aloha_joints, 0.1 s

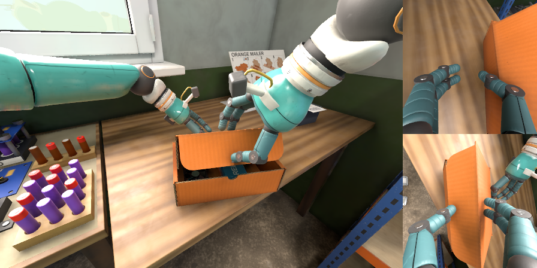R joints 76 60 -74 125 51 -56 77, 446 -61 144, 37 40 -84, 88 15 46, 51, tips 0 -35 145, 12 34 146, -12 33 146. L joints 71 24 -51 47 101 -57 27, 607 -18 59, 7 -70 -71, -98 -17 8, 33, tips 0 25 145, 12 -26 146, -12 -25 146. Torso joints 459. Base. Head 0 31. Camera 196 0 308, 86 0 -51, 0 -100 0
[1.247, 0.417, -0.895, 0.812, 1.755, -1.000, 0.471, 0.26, 0.000, 0.025, 0.145, 0.012, -0.026, 0.146, -0.012, -0.025, 0.146, 1.333, 1.045, -1.296, 2.186, 0.898, -0.977, 1.341, 0.40, 0.000, -0.035, 0.145, 0.012, 0.034, 0.146, -0.012, 0.033, 0.146, 0.459, 0.000, 0.000, 0.000, -0.002, 0.541]

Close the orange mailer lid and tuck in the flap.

[1.241, 0.419, -0.899, 0.829, 1.747, -0.988, 0.481, 0.28, 0.000, 0.028, 0.145, 0.012, -0.026, 0.146, -0.012, -0.025, 0.146, 1.333, 1.045, -1.295, 2.185, 0.896, -0.976, 1.341, 0.41, 0.000, -0.035, 0.146, 0.012, 0.033, 0.146, -0.012, 0.034, 0.147, 0.458, 0.000, 0.000, 0.000, -0.003, 0.541]
